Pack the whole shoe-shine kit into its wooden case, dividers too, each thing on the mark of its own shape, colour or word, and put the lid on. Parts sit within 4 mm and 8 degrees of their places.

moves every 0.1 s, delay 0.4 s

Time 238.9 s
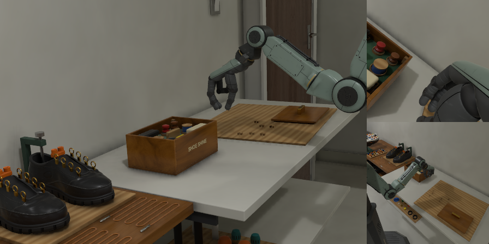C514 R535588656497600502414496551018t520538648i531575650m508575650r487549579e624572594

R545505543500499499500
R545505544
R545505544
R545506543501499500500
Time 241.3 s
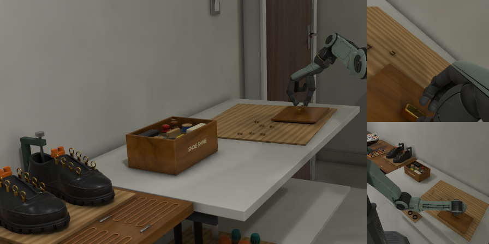C514 R616606730497600502411496545020t520536648i530575650m508575649r487548579e651556634

hold
hold
hold
hold
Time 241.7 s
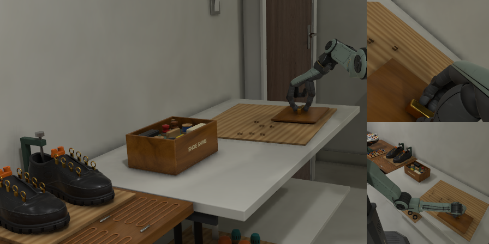C514 R616611730497600502411497545021t520536648i531576650m508576650r487548579e651557634

hold
R501500499
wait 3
Rt500503500i500496500m500496500
Rt500505500i500495500m500495500
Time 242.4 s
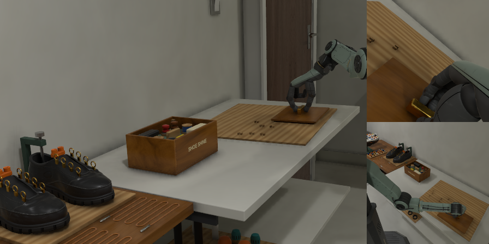C514 R616611730497600502411497545021t520536648i531576650m508576650r487548579e651557634

Ri500494500m500495500
Rt500504500i500494500m500495500
Rt500501500i499499500m500499500
Rt501512496i498494497m500495497r500500498
Rt502523492i498490496m499490495r500500496
Rt503530488i498486494m499486493
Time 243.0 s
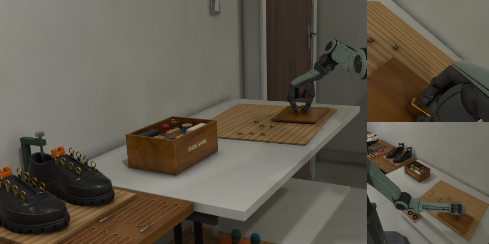C514 R616611730497600502411497545014t520539649i531572650m508572650r487548579e651557634

R500497500r500500496
R500492500i497485495r500500497
R496485496r500500497
R490478490r500501497
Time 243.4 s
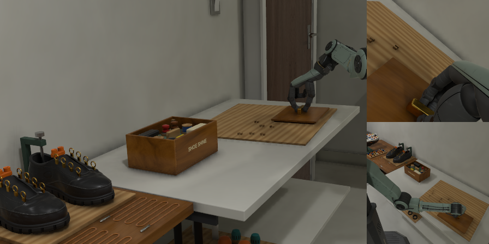C514 R616612730497600502411497545011t520540648i530570650m508570650r487549578e651557634

R479474480
R468474469i498485494r500501497
R460477461499501500500
R457479458r500501497
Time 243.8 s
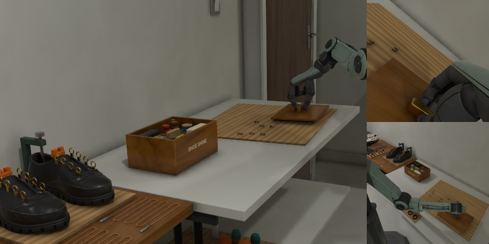C514 R616608729497600502411496545010t520541648i530570650m508570650r487549573e651557633

R456481458500501500500
R456483458
R455484457r500501499
R455485457499501500500
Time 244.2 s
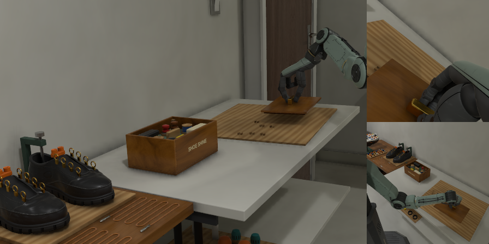C514 R605599719497600502411496546010t520541648i531570650m508570650r487550570e645563624

R455486457
R455486457
R455487457
R456488457499501501500
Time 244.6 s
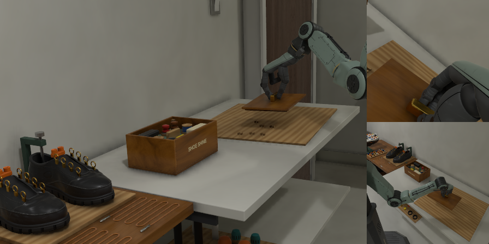C514 R582590699497600502412497547010t520541648i531570650m508570650r487551568e638569613

R456488457
R455489457
R455490456500501500500
R455490456
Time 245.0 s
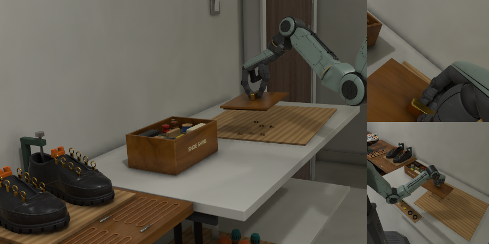C514 R562584680498600502412497548010t520541648i531570650m508570650r487551567e631571605

R455491456
R455492456500500501500
R455493457500501501500
R454495457
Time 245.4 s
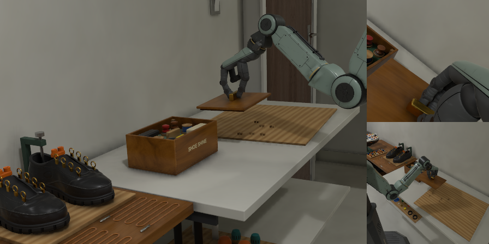C514 R541580661498600502413497550010t520541648i531570650m508570650r487551567e623570599

R455497456
R455499456500501501500
R457502458
R462507462
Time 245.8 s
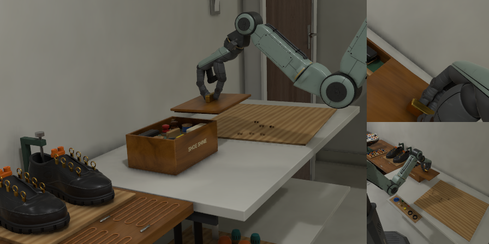C514 R521577642498600502414497551010t520541648i531570650m508570650r487551567e612568593

R472511472
R484513485
R494511494
hold
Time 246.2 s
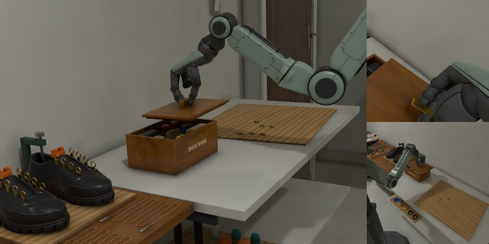C514 R500577623498600502415497552010t520541648i531570650m508570650r487551567e601563587

hold
R500499501500501500500
hold
R500499500
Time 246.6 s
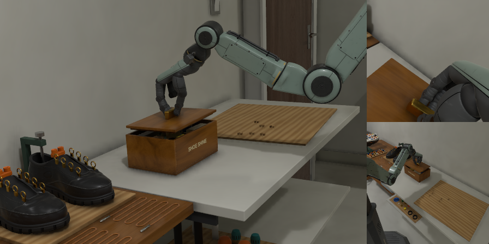C514 R491582615498600502415497552010t520541648i531570650m508570650r487551567e597562583

R500499499499500500500
R500500497498500501500
R500502497497500501500
R500504499
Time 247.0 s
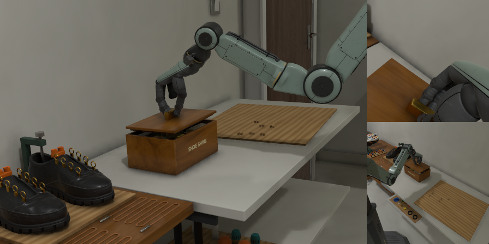C514 R491583615497600502415497553010t520541648i531570650m508570650r487551567e597562583

R500504500499500500500
R500504500
R500503501
R500501502
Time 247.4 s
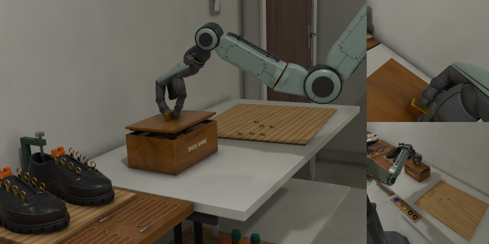C514 R491583614496600499415497553010t520541648i531570650m508570650r487551567e597562583

R500501502
R500502501501500500500
R500503500502500501500
R501504498503500502500
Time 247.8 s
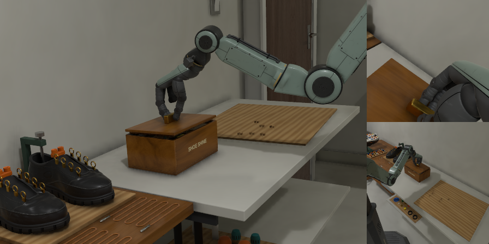C514 R491586614497600498415498553010t520541648i531570650m508570650r487551567e598562583

R501503498
R501502498
hold
hold
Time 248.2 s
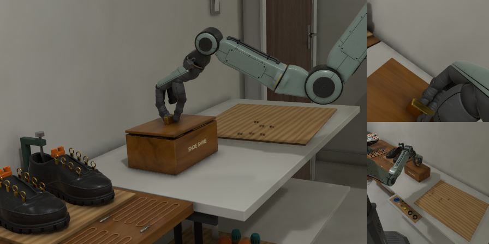C514 R490587615496600500415497553010t520541648i531570650m508570650r487551567e598562583

R501499500
R501496500
R500492500
R500490499
R501490499
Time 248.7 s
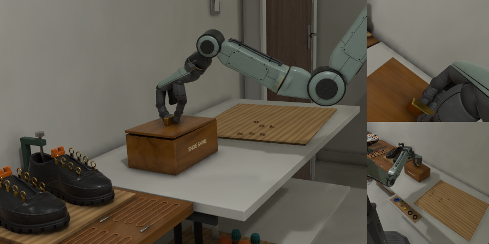C514 R491587614495600502415495553010t520541648i531570650m508570650r487551567e600563582

R500492500
hold
hold
R501499500
